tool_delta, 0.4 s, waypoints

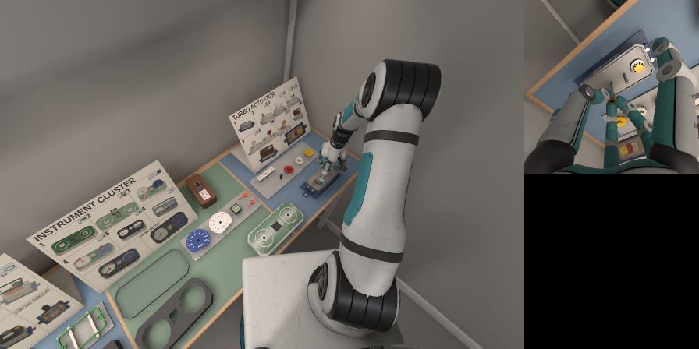R 287 806 591, -1 100 0, -70 -1 72, 7, tips 0 -11 145, 89 -29 145, 7 9 146, -6 9 146, -89 -29 145. Camera 1763, 0 83 56, 100 0 0

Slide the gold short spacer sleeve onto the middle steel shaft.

R500501508500500500493t500508495i500500500m495494496r506494495l500500500
